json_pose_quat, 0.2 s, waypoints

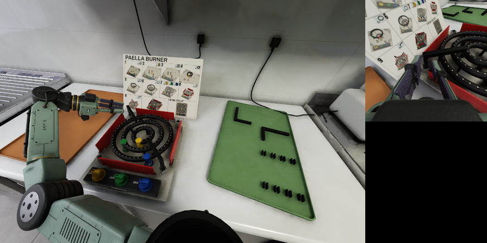R 677 411 98, 54 -69 -48, -81 -58 -9, 25. Base. Head 11 43. Camera 237 17 488, 72 14 -68, 20 -98 0
{"arm": {"position": [0.677, 0.411, 0.098], "rotation": [0.199, 0.753, -0.415, 0.470], "gripper": 0.025}, "base": [0.000, 0.000, 0.000], "head": [0.198, 0.750]}

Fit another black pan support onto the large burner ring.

{"arm": {"position": [0.673, 0.405, 0.123], "rotation": [0.140, 0.678, -0.643, 0.329]}, "head": [0.196, 0.750]}
